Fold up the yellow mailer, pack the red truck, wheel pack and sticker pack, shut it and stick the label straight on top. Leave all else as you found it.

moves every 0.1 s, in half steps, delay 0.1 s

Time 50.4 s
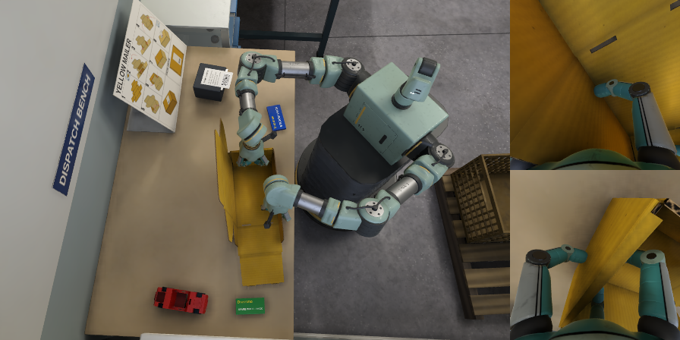C569 R503811376500600500503500400021t500479633i518511633m493512634e503765445 L526818331507600502401507488006t500507632i515492628m503493630e589757309

Rm504490499
Rt500505497i494496497m505489494
Rt500511493i487492491m511486487
R502506504t500515490i482489486m516483480
Rt500514492i487491489m515484483
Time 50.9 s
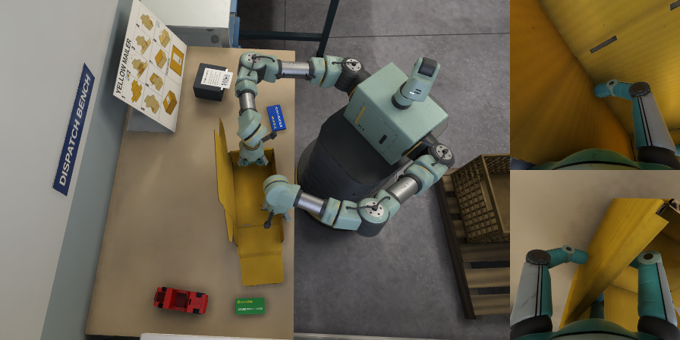C569 R503812377500600500503500400010t500482631i511508629m497507631e503765446 L526818331507600502401507488006t500507632i515491628m503493630e589757309

R501500499500500500500t500512494i488494492m512489489
hold
R501506499t500510495i491495494m510490491
R501518499t500508496i493497495m508491492
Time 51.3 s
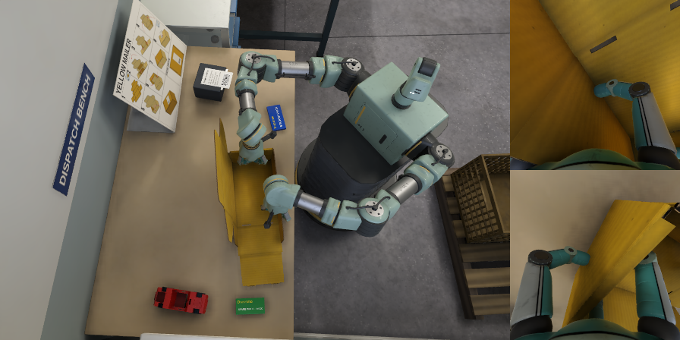C569 R503812377500600500503500400006t500484631i510505629m499505630e503765446 L526818331507600502401507488006t500507632i515491628m503493630e589757309

R501530499t500507496i494497496m507492493
R501540499t500507497i495498497m505493495
R501544499t500506498i496498498
R500538497i496499498m504493496
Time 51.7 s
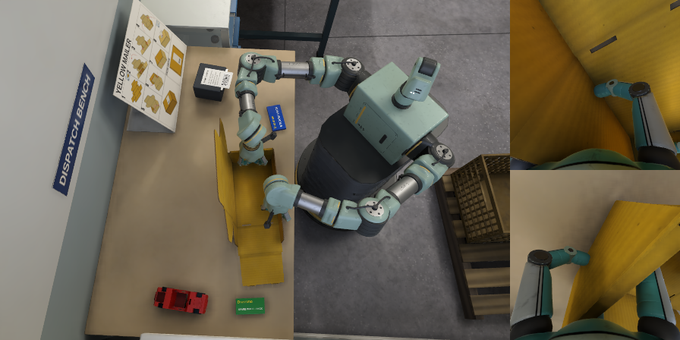C569 R503815377500600500503500400006t500483630i511505629m499505630e503767446 L526818331507600502401507488006t500507632i515492628m503493630e589757309

R500534497t500505498i497499498m504494496
R500530497m503494496
R500532497
Rm503494497
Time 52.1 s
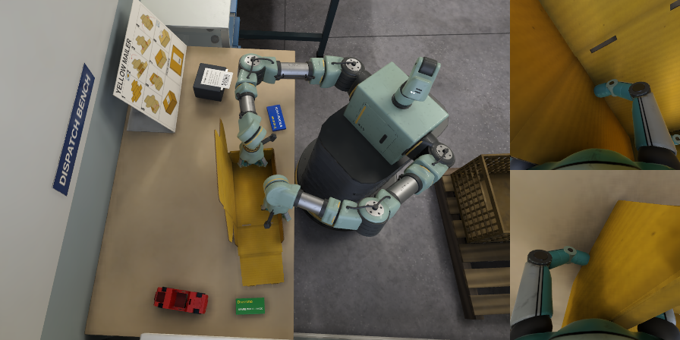C569 R503817377500600500502500400006t500483631i511505629m499505629e503769446 L527818331507600502401507488006t500507632i515492628m503493630e589757309

Ri497500499
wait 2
Rt500507498i496499498m504494496 L503516500t500492495i495503497m507508493
Rt500511494i490496493m509491490 L501508501497500497500t500499500i499500500m501501500
Rt500513493i488495491m511490488 L500500500497502497500t500501500i501499500m499499500
L499488501t500503500i502499500m498499500
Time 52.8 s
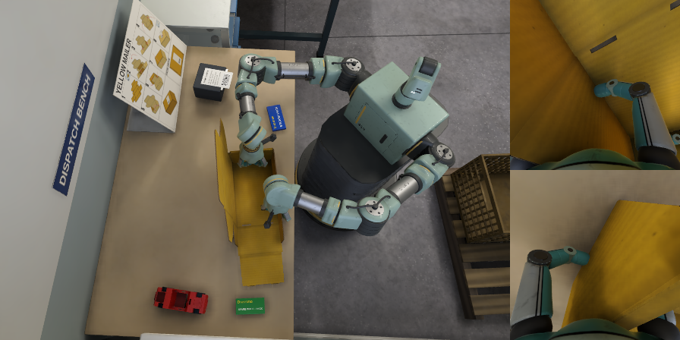C569 R503817377500600500502500400006t500483631i511505629m499504629e503769446 L527818331507600502401508488006t500507632i515491629m503493631e589757310

R501530499 L499458501t500504499i503498500m497498499
L499424501499502499500t500510501i507496501m489497500
L500398500t500517502i514492511m480492500
L500390500t500521503i520489517m469489503
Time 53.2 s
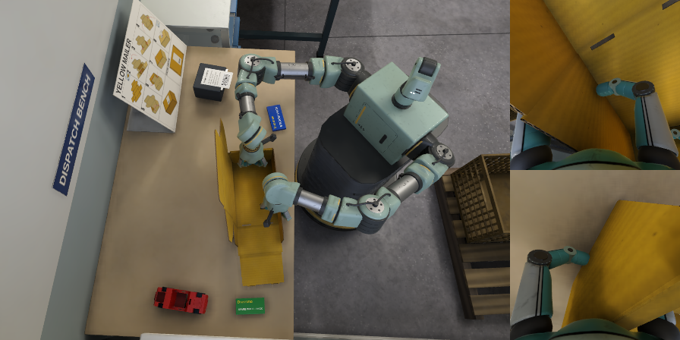C569 R503817377500600500502500400006t500483631i511505629m499504629e503769446 L526813332508600501401508489013t500513632i519489629m499490631e589753311

L500388500t500519508i525486515m465487515
L503392500501500501500t500519512m476492515
L511418500505508510500i509495502m488496510
L520450499509516522500i501499500m498500503
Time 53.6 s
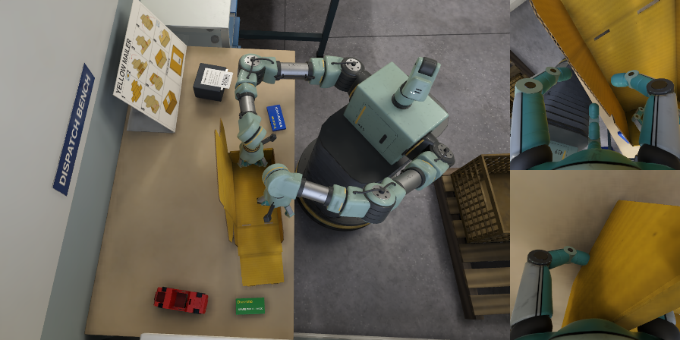C569 R503817377500600500502500400006t500483631i511505629m499504629e503769446 L526795332508600501401508490071t500537641i544475646m463477643e590743317

Rm512489488 L527476500514522532500i497502500
L530486500517524535500i495503500
L530488503518526536500t500501500i494503500e569534408
Ri488495491 L530488503518526536500t500501500i496502500
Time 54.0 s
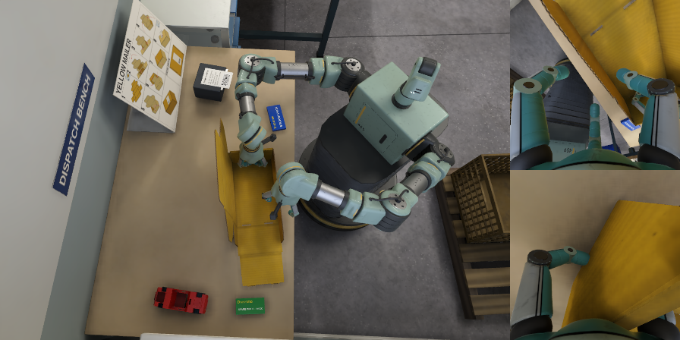C569 R503817377500600500502500400006t500483631i511505629m499504629e503769446 L529789332494600506400494500077t500544646i543475647m461477646e599741308

L528488502517526538500
L530488500516526536500
L528488502516526536500
R500526500 L528488502517526535500
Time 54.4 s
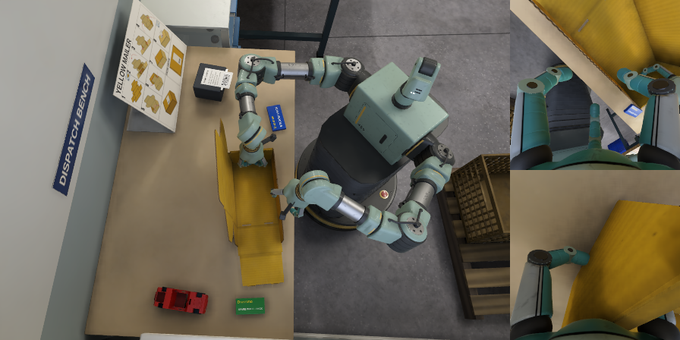C569 R503817377500600500502500400006t500483631i511505629m499504629e503769446 L534787333476595517404473513075t500545646i540477647m461477646e610747295

R499510501501496499500 L528490502518526536500
R494492503501492499500 L530490500518526536500
R485490510500482500500 L530490500517526538500
R475490518500474500500 L530488503516526536500
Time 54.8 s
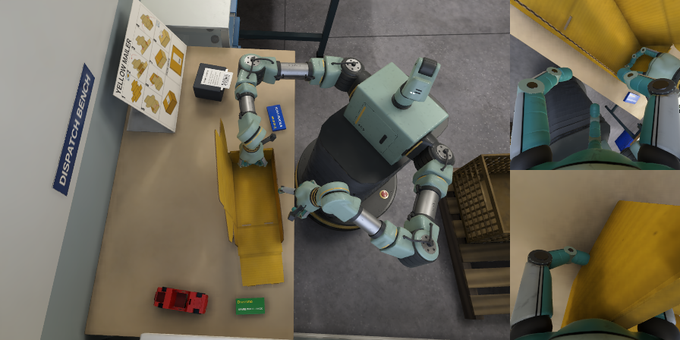C569 R503817377500600500504500400006t500484631i511505629m499505630e503769446 L538785334461587530415453523075t500545646i540477647m461477646e620755285

R467492527500466500500i488494490 L531486504516526536500
R463492528500464500500m512488486 L533486506516526536500
R461494527500462500500 L531488504518526536500
R460496526500462500500 L530490503518526536500
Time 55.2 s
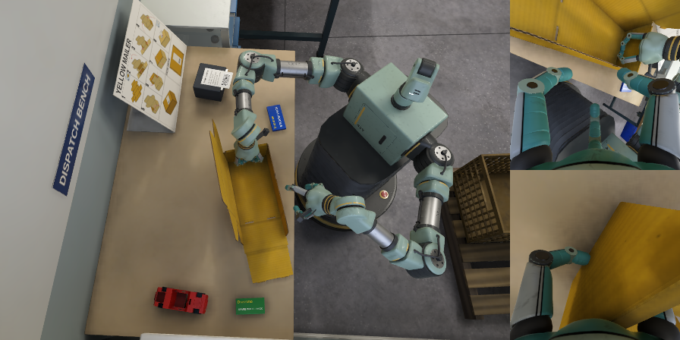C569 R498816380500600501520501402006t500484631i511505630m499505630e503767449 L542783334450574544430435530075t500545646i540477647m461477646e630765279

R460496523499462501500 L528490502518526536500
R460496523499462501500 L528490502516526536500
R461496521499462501500 L528490505516526536500
R465500520500464500500 L528490505516528536500
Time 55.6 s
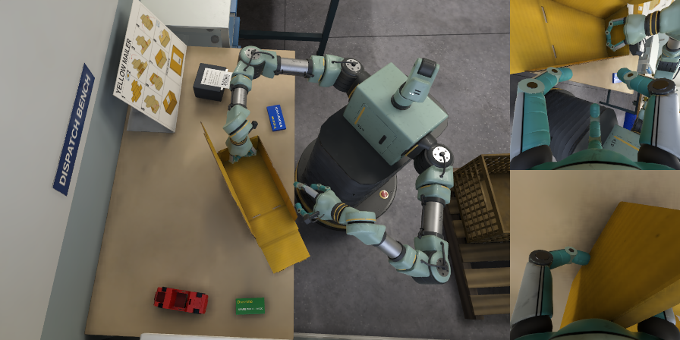C569 R491816384500600501540500409006t500484631i511505630m499505630e503766453 L546781335443559558449420532075t500545646i540477647m461477646e638776275

R472514515500474500500 L527492503517526538500
R479526511 L524492503517526535500
R488526508 L519494504512518525500
hold
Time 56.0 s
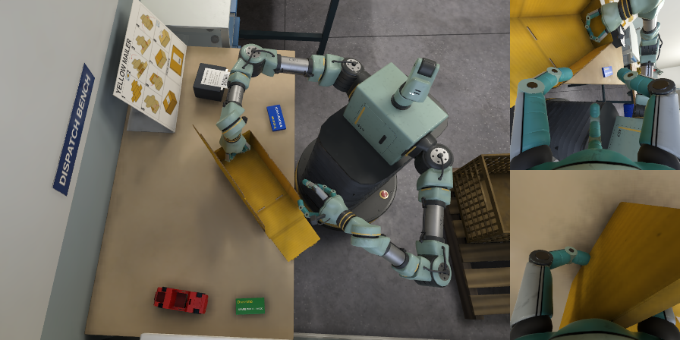C569 R486817386500600500555500416006t500484631i511506629m499505630e503765454 L550779336443541571471409530075t500545646i540477647m461477646e643787274

L501498501
hold
R495522506
hold
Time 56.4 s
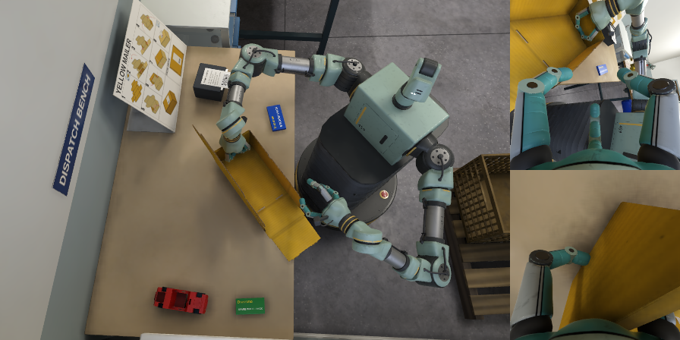C569 R486817386500600500555500417006t500484631i511506629m499505630e503766454 L552779336443536574478407529075t500545646i540477647m461477646e644790274

L497498503500500500500
L494504503
R499524501 L484538499500502500500
R501524499 L469576496500506500500
L456604492
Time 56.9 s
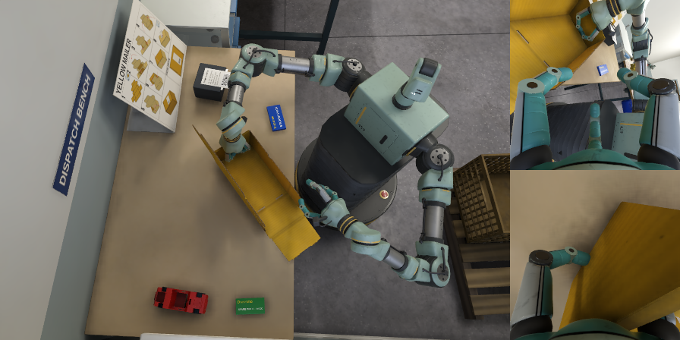C569 R486817386499600500555500417006t500484631i511506629m499505630e503766454 L551781336444536575479407529075t500545646i540477647m461477646e644791274

L444606489500506500500
L430578484500504500500
L414546484500504500500
L402516485500508500500
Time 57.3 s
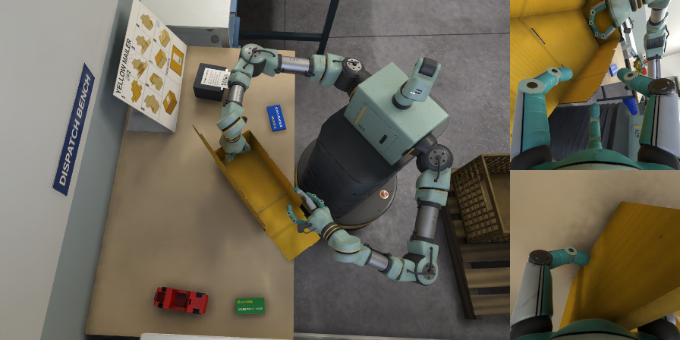C569 R486817386499600500555500416006t500484631i511505629m499505630e503766454 L542797334447535577480406529075t500545646i540477647m461477646e639800277

L398504493499512499500
L400500514499520499500
L405500535499526501500
L422500564499530501500
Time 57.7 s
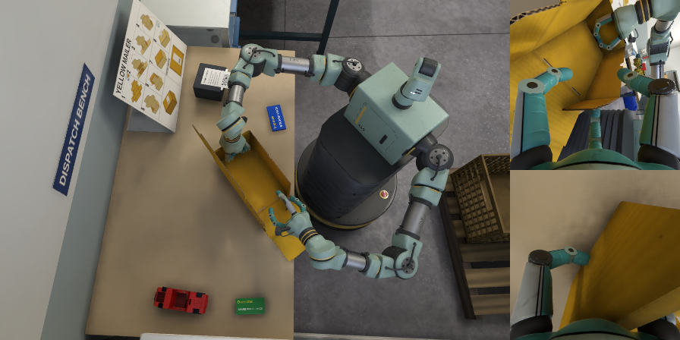C569 R486817386499600500555500416006t500484631i511505629m499505630e503766454 L526798333453536581482407531076t500545646i540477647m459477646e623799282

L440498583499530501500m503501501
Rm511489488 L464498598500526500500
L484498600500524500500
L496498575
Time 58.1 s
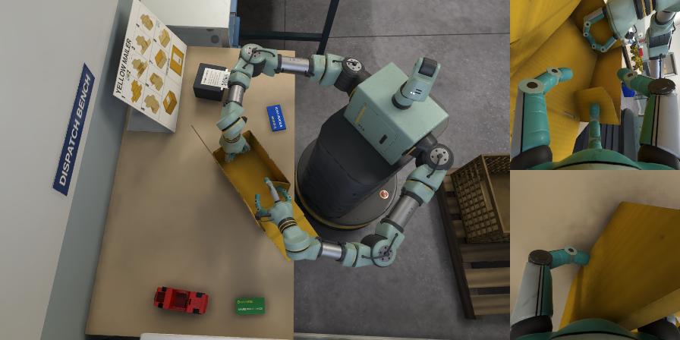C569 R486817386499600500555500416006t500484631i511505629m499505630e503766454 L517798345467536587488407533075t500545646i540477647m462477647e606795291

L503498535
L506498473500494500500
L514498420500482500500m498501500
L532498386500472500500m497500500
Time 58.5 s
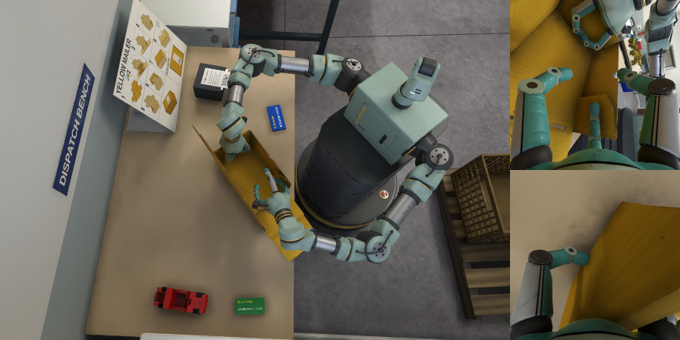C569 R486817386499600500555500416006t500484631i511505629m499505630e503766454 L517798350470536588489407534073t500545646i540477647m464478647e602795294

L550500375500470500500m497500500
L566500376500470500500
L567500380501470499500m499499500
L546498385501472499500
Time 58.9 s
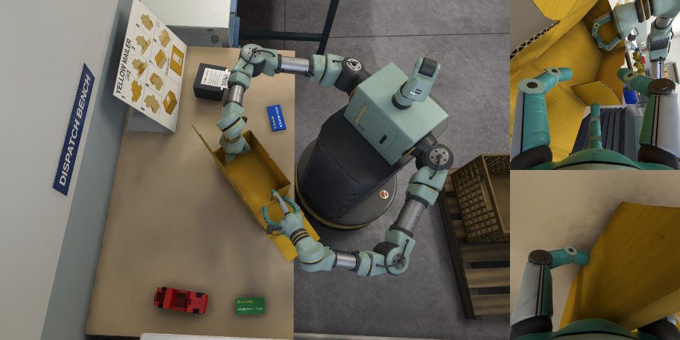C569 R486817386499600500555500416006t500484631i511505629m499505630e503766454 L525798330456536582484407532075t500545646i540477647m461478647e616797285

L513498395501474499500
L461498415500478500500
L426500445500482500500
L424500503500488500500
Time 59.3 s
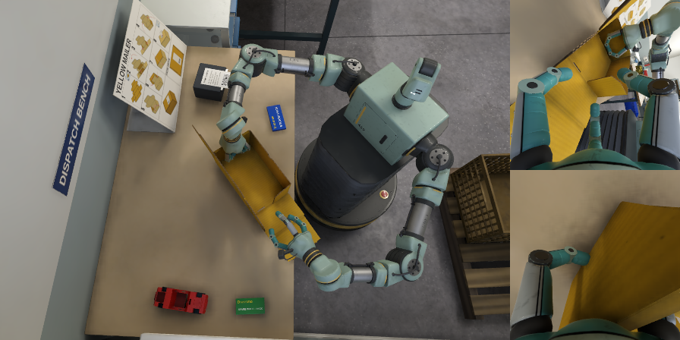C569 R486817386499600500555500416006t500484631i511505629m499505630e503766454 L526798313444535575479406529075t500545646i540477647m461477647e626797280

L450500554
L492498591500494500500
L522498600499492501500
L525498602500488500500
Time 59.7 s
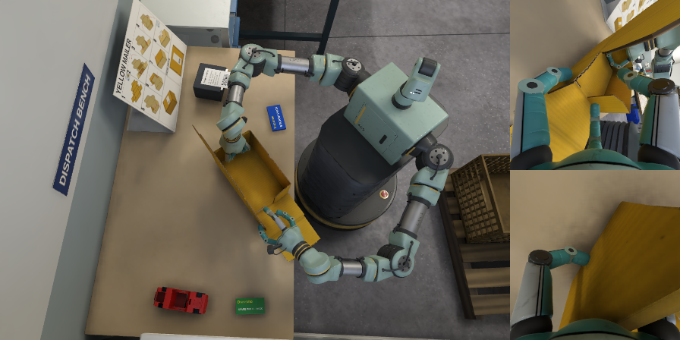C569 R486817386499600500555500416006t500484631i511505629m499505630e503766454 L518798320441536573477407528075t500545646i540477647m461477647e619797283

L511500606500484500500
L480500604500480500500i497501500
L453500595500476500500i497501500
L427498579503476500500i496501500
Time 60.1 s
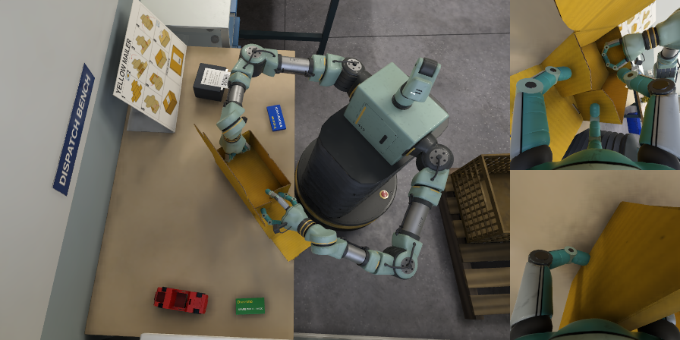C569 R486817386499600500555500416006t500484631i511505629m499505630e503766454 L519798336434536566475407526076t500545646i542477647m461477647e623799282

L415496560503478500500
L431496537501484501500
L465498514500492500500
L521498486500504500500m499501499
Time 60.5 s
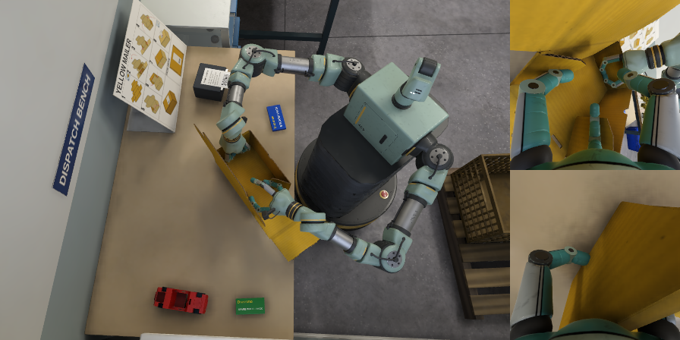C569 R486817386499600500555500416006t500484631i511505629m499505630e503766454 L507798345427536559472407522073t500545646i537477646m461477647e613797286

L565500459500514500500i502501500
L589500433500522500500
L594500416500526500500i503500500m499500500
L588500405500526500500
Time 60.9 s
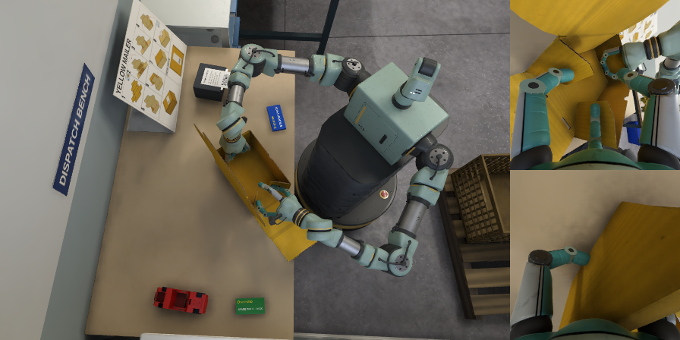C569 R486817386499600500555500416006t500484631i511505629m499505630e503766454 L517798339432536563474407524073t500545646i538478646m461478646e619798283

L582498396500524500500
L578498395501522501500
L578498395501518501500i500499500
L578498395501514501500
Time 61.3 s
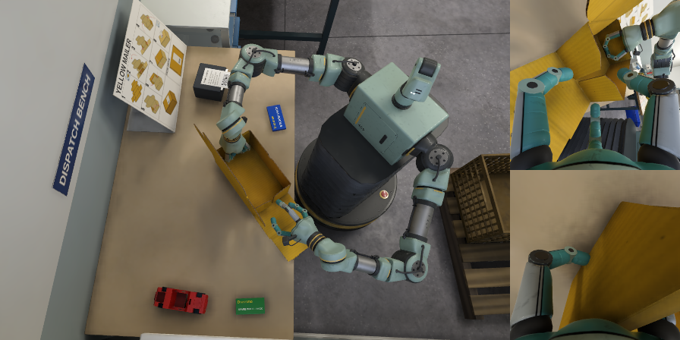C569 R486817386499600500555500416006t500484631i511505629m499505630e503766454 L530798323440536572477407528075t500545646i539478646m460478646e631799279

L578498395501512501500
L578500395501510501500
L577504397503510500500
L577510397504506501500
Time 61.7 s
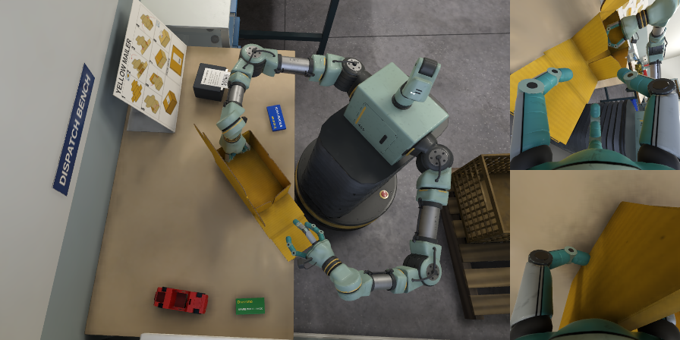C569 R486817386499600500555500416006t500484631i511505629m499505630e503766454 L543798306444534576480406528075t500545646i539477646m460478646e641798276

L571516402
L551514430
L527508462
L508502488500502500500
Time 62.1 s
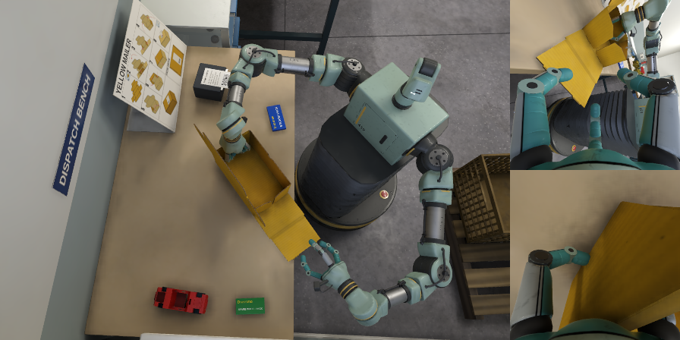C569 R486817386499600500555500416006t500484631i511505629m499505630e503766454 L554800291446532577481405527075t500545646i539477646m460478646e648797274

hold
hold
hold
R501522501491500492500 L497506503t500505500i504498500m496497500
R501520501482500487500 L496512502
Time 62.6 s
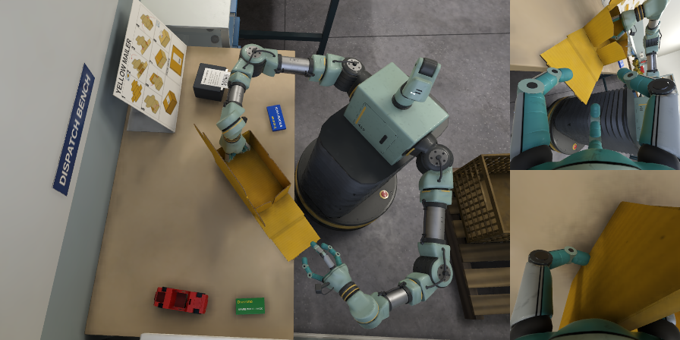C569 R486817386499600500555500416006t500484631i511505629m499505630e503766454 L555801290446532578482405527075t500545646i539477646m460478646e648796274

R500520503474500481500 L494518503
R500518503472500480500 L494520503
R500518503471500478500 L496520502
R501518501471500478500 L493518505
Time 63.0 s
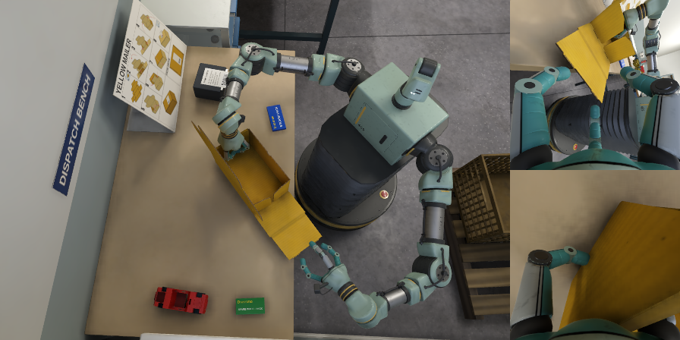C569 R485817386506599489555487417006t500483631i511505629m499505630e503769459 L554803291446532578482405527083t500550646i542475646m457475646e648797275

L478512529
R503520497487500491500 L460504558
L447496581500502500500
L441492590
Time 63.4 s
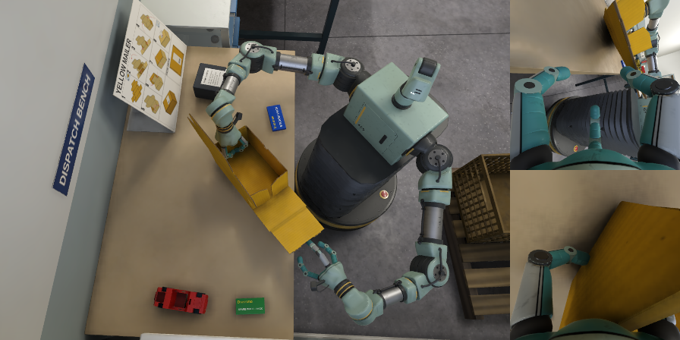C569 R485817386515596477553473420006t500483631i511505629m499505630e503773463 L551806294446533578482405527084t500550646i543475646m456475646e647799275

L441484590
L441478590501500501500
L441468587
R504520496501500499500 L444466584503498503500
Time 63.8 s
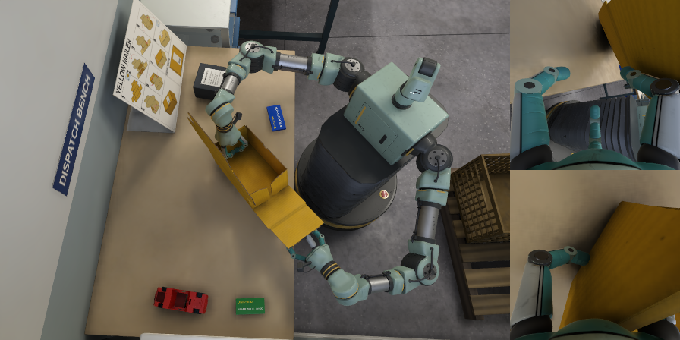C569 R485817386515596476553472420006t500483631i511505629m499505630e503773464 L542804308447532578482405527084t500550646i543475646m456475646e640801277

R505520494510500504500 L452466573e454492512
R505522494520500511500 L463470561503500503500
R507522493528500517500 L468470549
R507524493532500521500 L472472545
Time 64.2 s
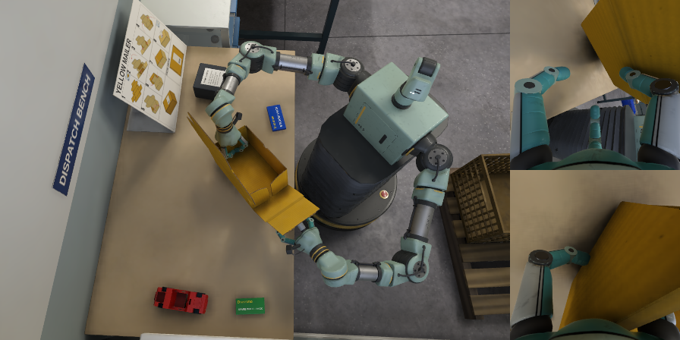C569 R485817386514597479553475419006t500484631i511505629m499505630e503772463 L533799320446531578483405526083t500548646i543475646m456475646e632801279

R505524494535500521500 L471474544501500501500
R506524497533500520500 L472474545t500503500
R504524498525500515500 L465474552493498496500
L461474560485500489500t500503500
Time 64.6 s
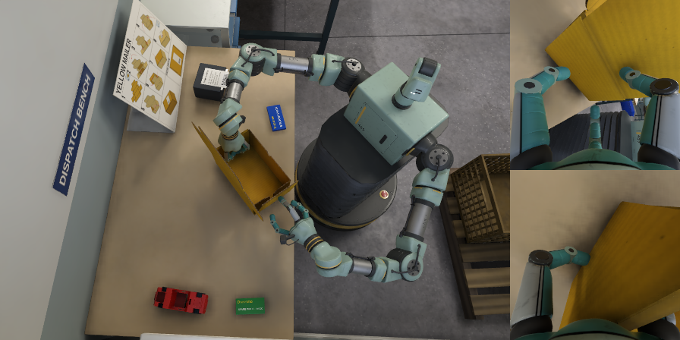C569 R486817386502600496555495417006t500484631i511506629m499505630e503767456 L529795327446530579484404525083t500549646i543475646m456475646e627799280

L465480552472500483500t500502501
L476486538465500476500t500502501
L485492522459498473500
L489496517458500472500
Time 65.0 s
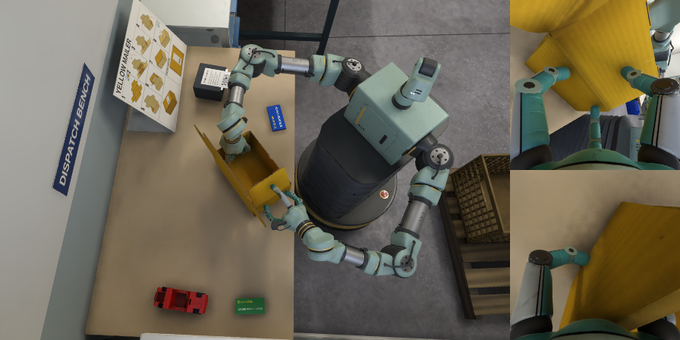C569 R486817386499600501555501417006t500484631i511506629m499505630e503765453 L524792335449542575476409535084t500551647i542475646m456475646e619790282

L489500517458500472500
L491502516458500472500i501501501
L491504516458500472500i501502501
L491504516456500471500i501502501
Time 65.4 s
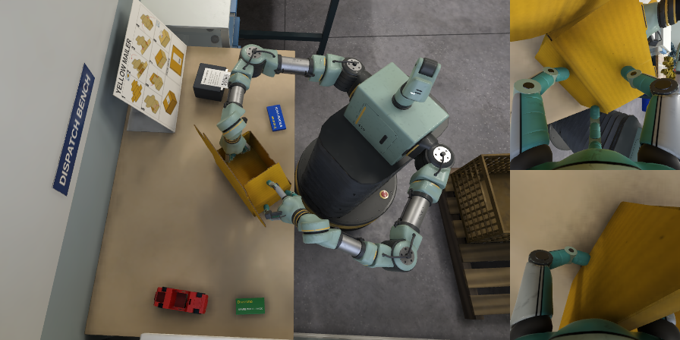C569 R486817386499600501555501417006t500484631i511506629m499505630e503765453 L522792337457565562463424554085t500551647i543474646m456475646e613775285

L491506516456502471500t500500499m500501501
L492506514456502471500
L491508513458502472500t500498500i497503500m504503500
L492508512458500472500t500494500i492506499m509505499
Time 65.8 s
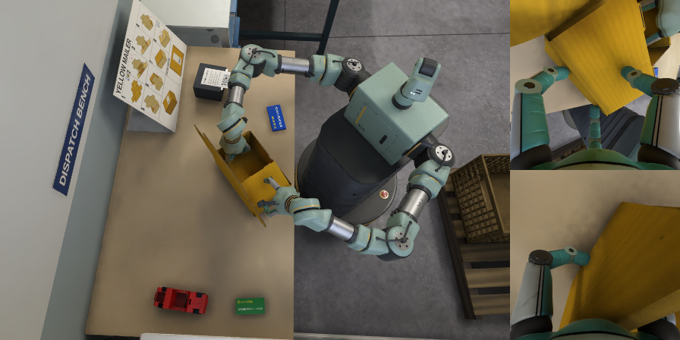C569 R486817386499600501555501417006t500484631i511506629m499505630e503765453 L521793338469584545453445569086t500551646i544474647m456475647e605761293

L493510513458500472500t500492500i490507499m510506499
L495510512459500473500t500494499i493505499m506504499
L496506510469500480500t500498500i497503500m502502500
Lt500501500i500502500m499501500
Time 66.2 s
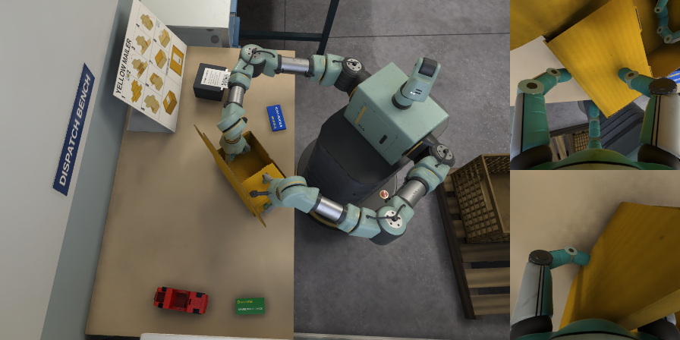C569 R486817386499600501555501417006t500484631i511506629m499505630e503765453 L521794339483595524446470579075t500546646i539476646m462476646e597750304

L499502504i501501500m498501500
Lt500502500i502501500m497501500
Lt500503500m497500500
Li502501500
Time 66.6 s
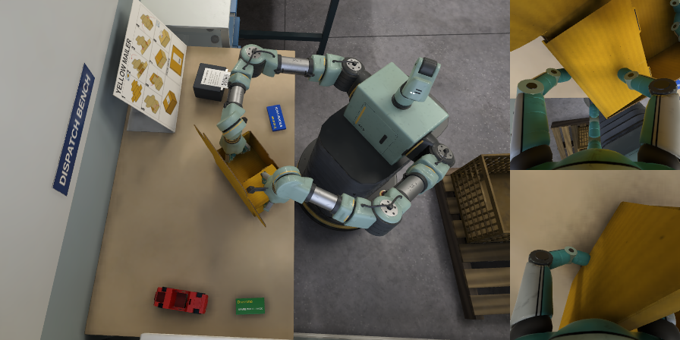C569 R486817386499600501555501417006t500484631i511506629m499505630e503765453 L521795339487598517445479581076t500546646i539475647m461476646e594747308

L500504503496502496500t500491500i490508499m510508498
L500508503490502490500t500482497i480514495m521514494
L501514501482502487500t500474494i470519489m530519489
L500518503477500484500t500478494i472518488m527518488
